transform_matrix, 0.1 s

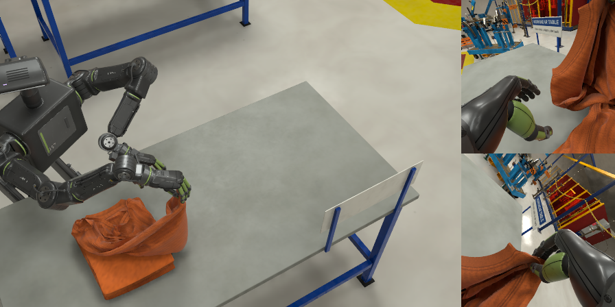R 709 -45 336, 36 3 -93, 69 67 29, 2, tips 16 38 124, 22 55 126, 4 55 125, -12 48 122, -28 50 109. L 503 39 173, 44 -26 -86, -70 -69 -15, 68, tips 15 -6 124, 21 -88 126, 4 -88 125, -13 -89 121, -27 -87 110. Base. Camera 1362 -799 1721, -33 55 -77, 86 51 -1
right matrix: -0.629 0.688 0.362 0.709 0.746 0.666 0.031 -0.045 -0.219 0.289 -0.932 0.336; gripper: 0.002; thumb: 0.016 0.038 0.124; index: 0.022 0.055 0.126; middle: 0.004 0.055 0.125; ring: -0.012 0.048 0.122; little: -0.028 0.050 0.109
left matrix: 0.560 -0.704 0.436 0.503 -0.673 -0.694 -0.256 0.039 0.483 -0.150 -0.863 0.173; gripper: 0.068; thumb: 0.015 -0.006 0.124; index: 0.021 -0.088 0.126; middle: 0.004 -0.088 0.125; ring: -0.013 -0.089 0.121; little: -0.027 -0.087 0.110
base: 0.000 0.000 0.000

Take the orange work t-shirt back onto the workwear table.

right matrix: -0.630 0.687 0.362 0.709 0.745 0.666 0.032 -0.045 -0.219 0.290 -0.932 0.336; gripper: 0.000; thumb: 0.018 0.062 0.113; index: 0.019 0.039 0.120; middle: 0.004 0.047 0.122; ring: -0.013 0.048 0.122; little: -0.027 0.050 0.109
left matrix: 0.545 -0.715 0.437 0.510 -0.665 -0.687 -0.294 0.048 0.510 -0.130 -0.850 0.170; gripper: 0.069; thumb: 0.015 -0.005 0.124; index: 0.021 -0.089 0.126; middle: 0.004 -0.089 0.125; little: -0.028 -0.091 0.108
